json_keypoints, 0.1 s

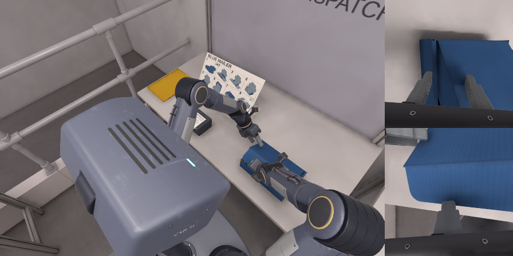R 415 45 972, 28 39 -88, 14 -92 -36, 0. L 552 153 926, 16 -53 -83, -7 -85 53, 52. Base. Camera 12 -128 1831, 32 51 -80, 77 -63 -9
{"right": {"points": [381.4, -1.3, 1077.6, 413.1, 54.4, 975.7, 416.0, 36.0, 968.5]}, "left": {"points": [532.2, 216.6, 1025.7, 549.5, 122.6, 944.8, 554.5, 183.6, 907.0]}, "base": [0.0, 0.0, 0.000]}

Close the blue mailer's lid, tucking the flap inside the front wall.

{"right": {"points": [385.8, -0.4, 1055.8, 417.9, 54.2, 953.4, 420.6, 35.4, 946.2]}, "left": {"points": [531.1, 216.0, 1022.9, 547.5, 121.8, 941.9, 552.9, 182.7, 904.1]}, "base": [0.0, -0.1, 0.000]}
